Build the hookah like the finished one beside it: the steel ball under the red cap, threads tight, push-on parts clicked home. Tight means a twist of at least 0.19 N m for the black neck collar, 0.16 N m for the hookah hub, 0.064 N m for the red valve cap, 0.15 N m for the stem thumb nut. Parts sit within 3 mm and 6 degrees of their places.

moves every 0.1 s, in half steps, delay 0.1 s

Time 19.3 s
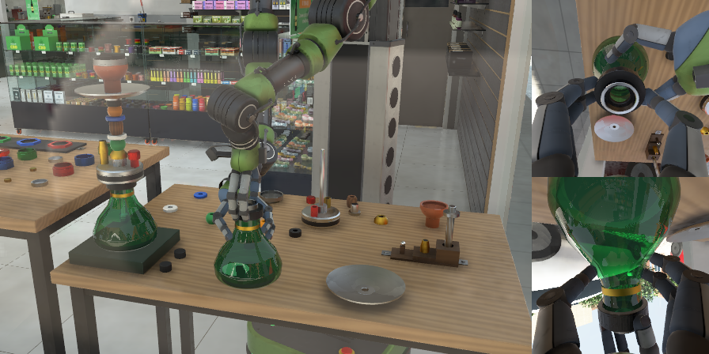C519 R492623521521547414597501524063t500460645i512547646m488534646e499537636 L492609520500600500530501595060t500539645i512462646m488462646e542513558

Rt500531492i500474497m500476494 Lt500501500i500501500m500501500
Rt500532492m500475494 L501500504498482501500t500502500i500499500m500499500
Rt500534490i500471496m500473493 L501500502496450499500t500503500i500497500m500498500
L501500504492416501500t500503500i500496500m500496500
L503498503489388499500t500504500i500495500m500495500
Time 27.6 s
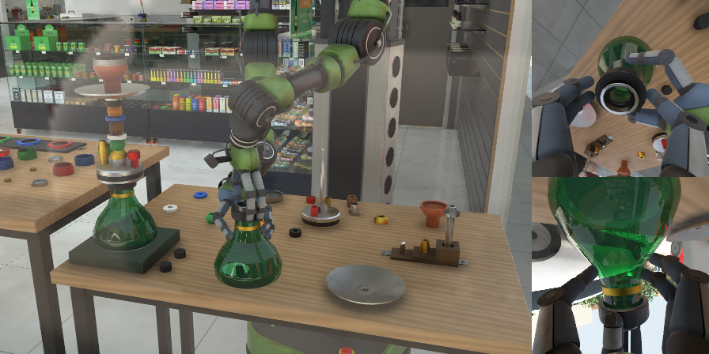C519 R492623521521547414597500524062t500461645i512546646m488534646e499537636 L492609520506599491443511581072t500545645i512456647m488456646e556529571

L501498502500368500500
L501498502500376500500
L499498503500392500500
L499498503499428503500
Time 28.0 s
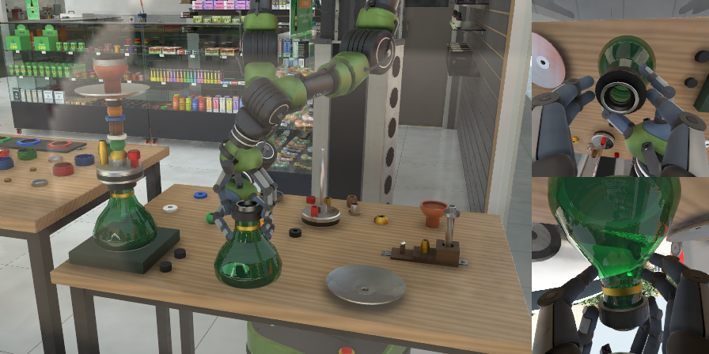C519 R492623521521547414597500524062t500461645i512546646m488534646e499537636 L492609520511599499402511516072t500545645i512456647m488456646e562534578

L499498503499464503500
hold
hold
hold
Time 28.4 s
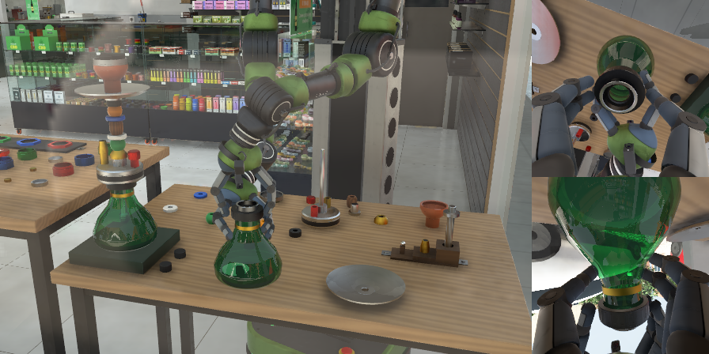C519 R492623521521547414597500524062t500461645i512546646m488534646e499537636 L492609520510599500401510506072t500545645i512456647m488456646e564535579

Lt500495500i500504500m500504500
Li500505500m500505500
L503500501500502500500t500495500i500505500m500505500
L501500502500508500500t500495500i500505500m500505500
L501500502500532500500t500499500i500505500m500505500
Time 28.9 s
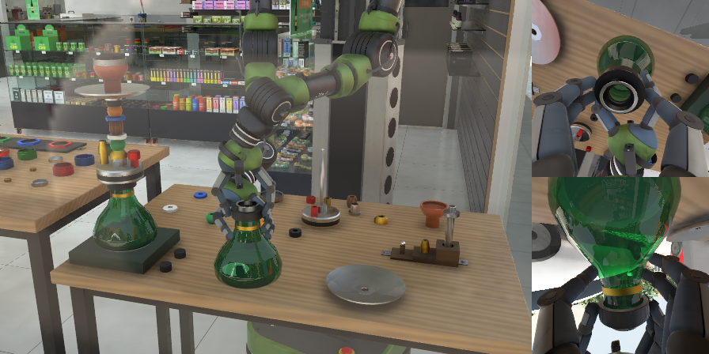C519 R492623521521547414597500524062t500461645i512546646m488534646e499537636 L492609520510599499401510509063t500541645i512460647m488461647e564535579

L501498504500562500500i500501500m500501500
L501500504500592500500t500490499i500507499m500507499
L501500504500614500500t500481497i500513498m500513498
L501500502500624500500t500475494i500518497m500518497
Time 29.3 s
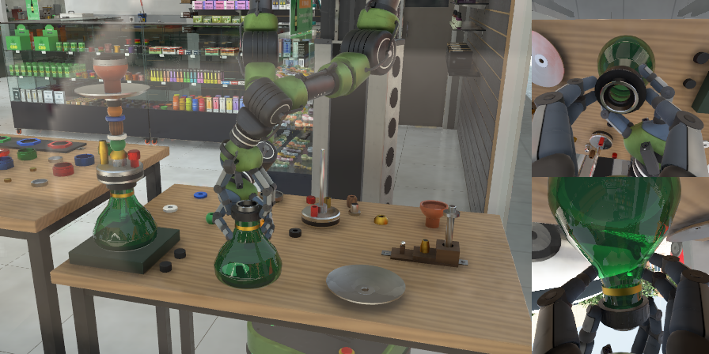C519 R492623521521547414597500524062t500461645i512546646m488534646e499537636 L492610520509599494414511551061t500540645i512461646m488462646e561532575

L503498501500630500500
L503498501502630499500t500476495i500520497m500519497
L503498501502630499500t500476495
L503498501502630499500
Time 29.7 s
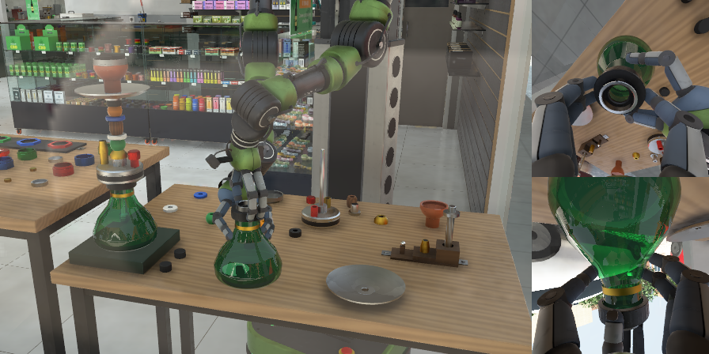C519 R492623521521547414597500524062t500461645i512546646m488534646e499537636 L492610520503599490473511596059t500538645i512462646m488462646e553526568

L503498501500630500500
L503498501500630500500
L502498499500630500500
L500498500499630498500
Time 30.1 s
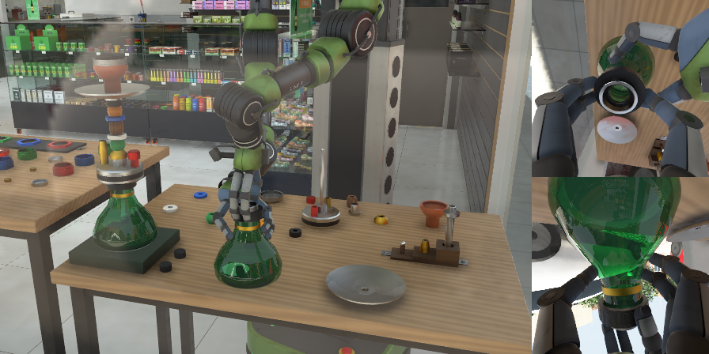C519 R492623521521547414597500524062t500461645i512546646m488534646e499537636 L493610520493599491555511583059t500538645i512462647m488462646e547521565

L500498500499630498500
L500498500499630498500
L500498500500632500500
L500498500498632501500
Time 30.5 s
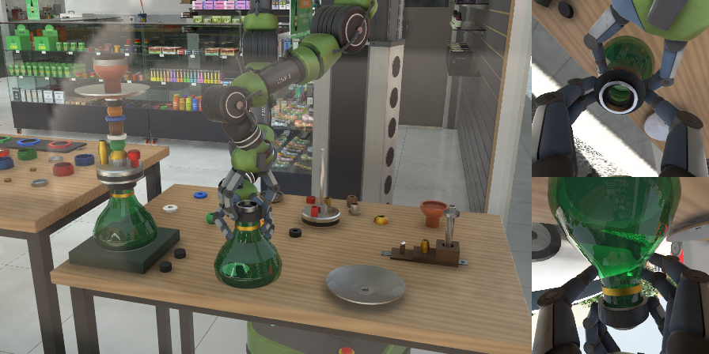C519 R492623521521547414597500524062t500461645i512546646m488534646e499537636 L493610520489599499597511523059t500538645i512462647m488462646e544520567

L500498500498632501500
L499498503497630499500
Rt500532492i500472495 L499498503497632499500
L499498503498632501500
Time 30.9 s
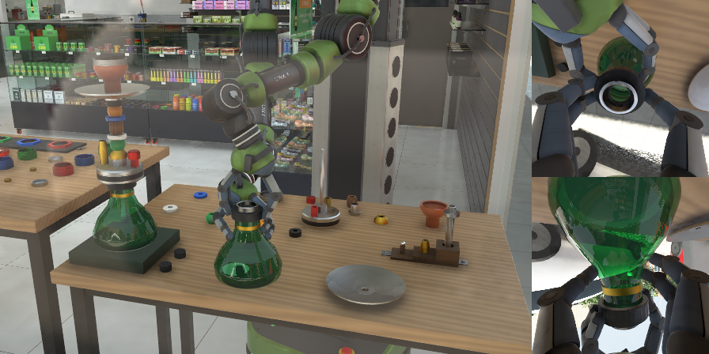C519 R492623521521547414597500524062t500461645i512546646m488534646e499537636 L492610520491599507586511450059t500539645i512462647m488463646e548526574

L499498503498632501500
L499498503498630501500
R501500502500500500500 L499498503496626501500
L501498502497606503500
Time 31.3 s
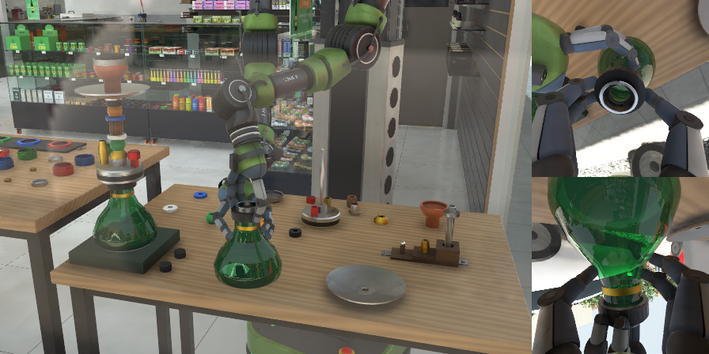C519 R492623521521547414597500523062t500461645i512546646m488534646e499537636 L492610520498599511529511405059t500539645i512462647m488463646e555532580

L501498504499584503500
L501498504499566503500
L501498504499558503500
L501498504499554503500
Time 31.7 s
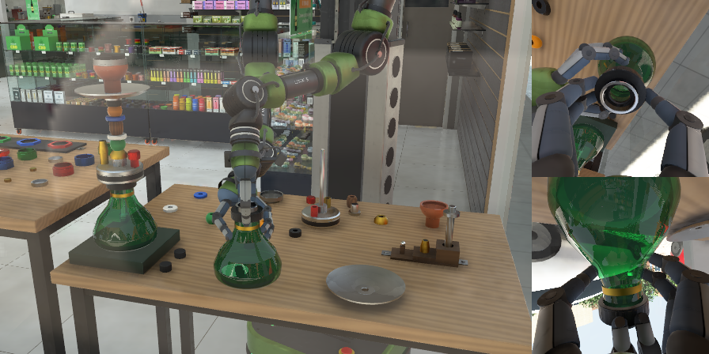C519 R492623521520547414597500523062t500461645i512545646m488534646e499537636 L492610520502599511489511401059t500539645i512463647m488463646e560535583

L503498503501552502500
L503498503500552500500
L503498503500554500500
L503500503498554501500
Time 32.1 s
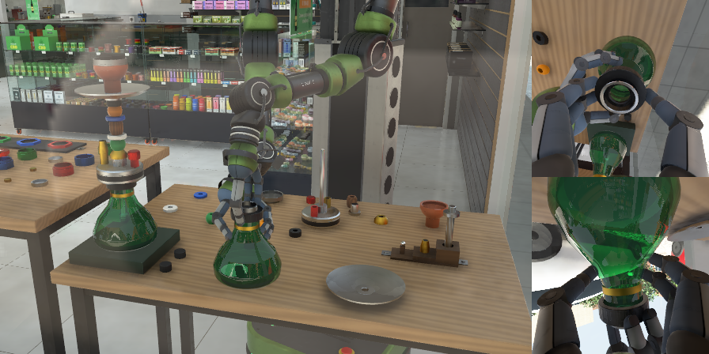C519 R492623521520547414597500523062t500461645i512545646m488534646e499537636 L492610520505599510464511407059t500539645i512463647m488463646e562536584

L503500503501554502500
L503500503501550502500
L501500502501546502500i500516497
L499500504501532502500
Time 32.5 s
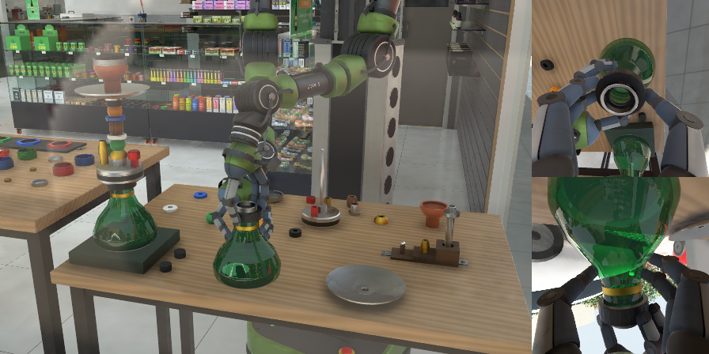C519 R491623521519547414598500521061t500461645i512545646m488534647e499537636 L493610519508599508439511422059t500540645i512465647m488462647e564536584

hold
hold
hold
hold
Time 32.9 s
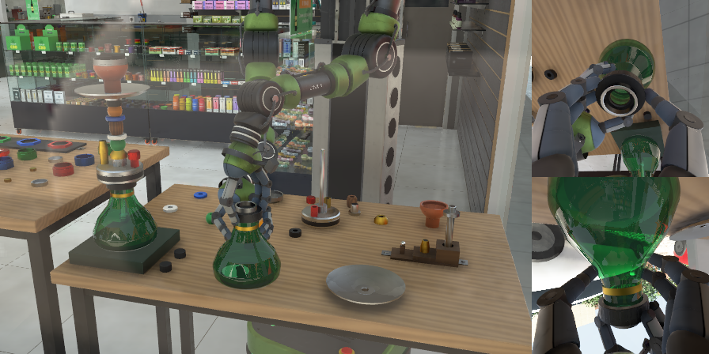C519 R491623521518547413598500521061t500461645i512545646m488534647e499537636 L493610519508599508436511424059t500540645i512465646m488462647e564536583

R506500504501494502500t500517498i500486499m500485497 Lt500487498i500507499m500510499
Rt500500499i500500501m500499500 L497500511501504502500t500501500i500501500m500501500
Rt500498500i500502500m500501500 L497494511501502502500t500501500i500498500m500498500
R504500507t500498500i500503500m500503500 L497484509501498502500t500502500i500497500m500497500
R501494515t500498501i500504500m500504500 L498472507501490502500t500501500i500495500m500495500
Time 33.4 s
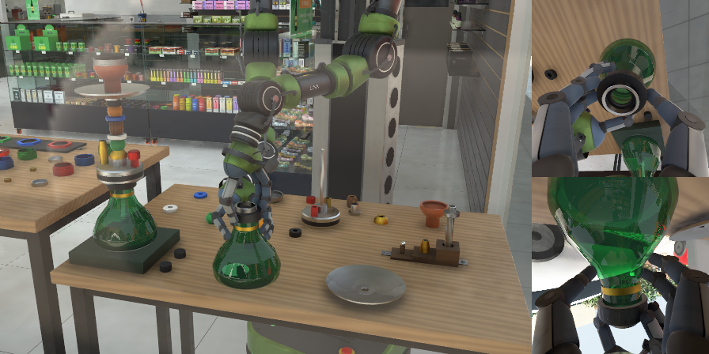C519 R492623521519547414598500522066t500457644i512546646m488535647e499537636 L492609519508599508436511424064t500544645i512465646m488462647e564536584

R498488526t500494501i500508500m500513500 L499460504499482503500t500505500i500489500m500492500
R493476542t500484500i500515500m500520499 L501460502499482503500t500506500m500492500
R487466557t500485500m500519499 L501466502498484501500t500504500i500492500
R486460566i500506500 L501480502500490500500t500501500
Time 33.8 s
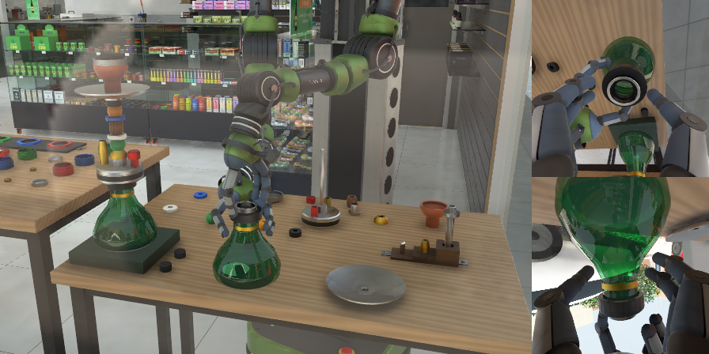C519 R491621527520547414597500523094t500444645i512559647m488553647e499540647 L492603520506599509444510418079t500550645i512454647m488453647e565537585

R486460566t500496500i500499500
R490468552i500497500m500502500
R491478537 L500498500
R496488520
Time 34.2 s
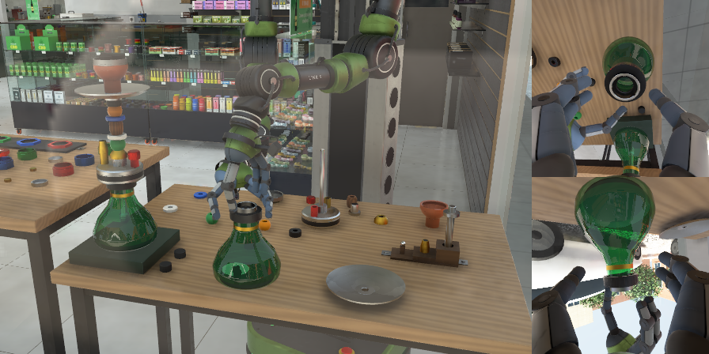C519 R489615536520547414597500523101t500441645i512559646m488558646e499543661 L492602520506599509446511417080t500550645i512453647m488452647e565537585

hold
hold
hold
R505498509 L509496501500496500500t500495500i500504500m500504500
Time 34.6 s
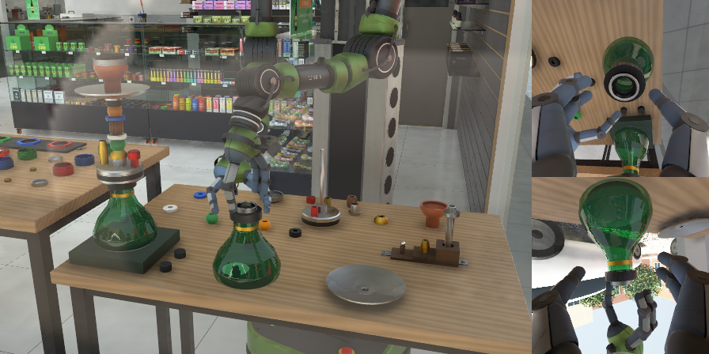C519 R488615538520547414597500523101t500440645i512558646m488558646e499543663 L492602520506599509446511417080t500550645i512453647m488452647e565537585

R513498519 L518492504500490500500t500487500i500512500m500512500
R525498536 L536488507498480501500t500487500i500512500m500512500
R534498550 L552486510498472501500t500488500i500512500m500512500
R541498560 L567486511498462501500t500488500i500512500m500512500
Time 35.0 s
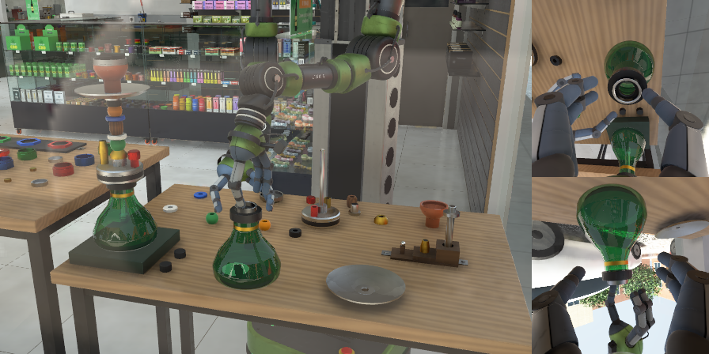C519 R491615542520547414597500523101t500440645i512558646m488558646e499543668 L497601521505599509454510412056t500537645i512464647m488464647e568538587

R542498562 L580488513498454501500t500495500i500504500m500504500
R534500552 L594494515498446501500t500489498i500508499m500509499
R525500536 L604500516497438499500t500497500i500503500m500503500
R513500519 L618504518497430499500t500496501i500505500m500505500
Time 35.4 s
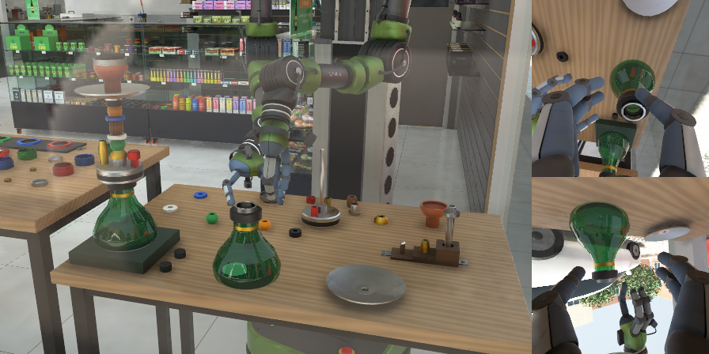C519 R497615551520547414597500523101t500440645i512558646m488558646e499543676 L512599523501600509482509402037t500527644i512472646m488472646e577541594

R507500508 L629504520497422499500t500488497i500511498m500511498
L638506522497418499500t500499500i500502500m500502500
L640506523497416497500
L643506524497416497500t500506502
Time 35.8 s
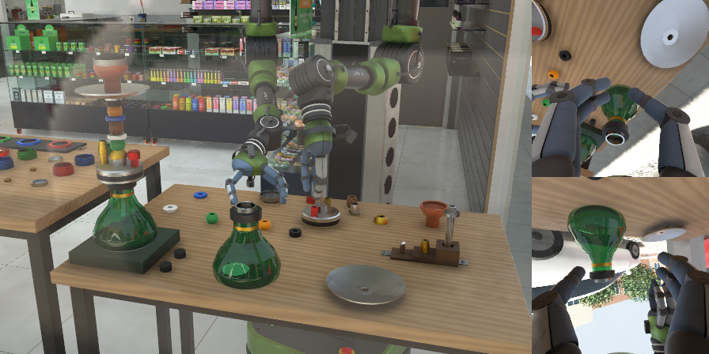C519 R498615552520547414597500523101t500440645i512558646m488558646e499542677 L537600526497600507534507406031t500524645i512476646m488476646e588543603

L643506524496416495500
L643506524496414495500
L642506522496414495500
L640506523498416494500
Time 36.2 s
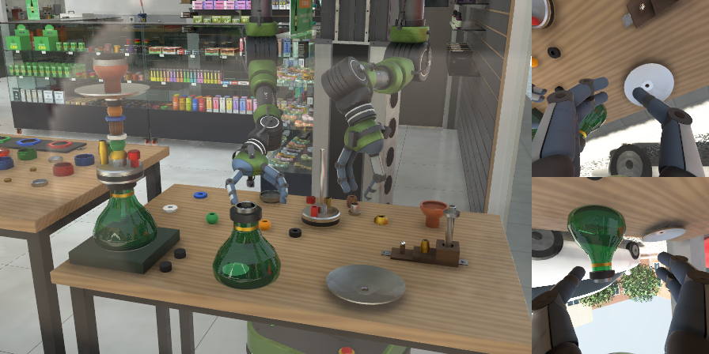C519 R498615552520547414597500523101t500440645i512558646m488558646e499542677 L561602530496600503576505435034t500526645i512475646m488475646e595543612

L636506522498418494500
L630506522499422496500
L621506521499428496500
L608506519501436496500
